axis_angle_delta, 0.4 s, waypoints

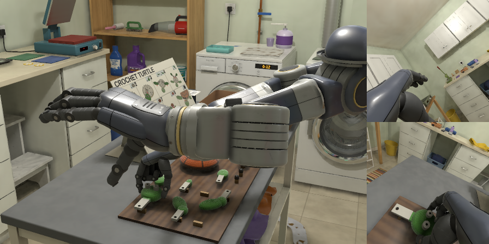R 503 356 40, -7 26 -96, 96 27 0, 33, tips 15 13 124, 15 80 125, 6 44 70, -10 40 61, -21 40 55. L 251 744 373, 71 29 -65, -60 -24 -76, 96, tips 15 12 123, 21 -106 124, 4 -106 125, -13 -107 122, -28 -104 102. Base. Camera -176 1064 597, 59 -73 -35, -78 -63 0

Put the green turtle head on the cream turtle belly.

right position: 0.0 -0.1 1.7; rotation: -0.76 0.11 -0.64 0.1; gripper: 1.8; thumb: 0.1 2.2 -0.3; index: 0.2 -2.1 -0.4; middle: 0.0 0.0 -0.5; ring: 0.0 0.1 -0.4; little: 0.0 0.1 -0.3
left position: 0.0 0.0 0.0
base: 0.0 0.0 0.0
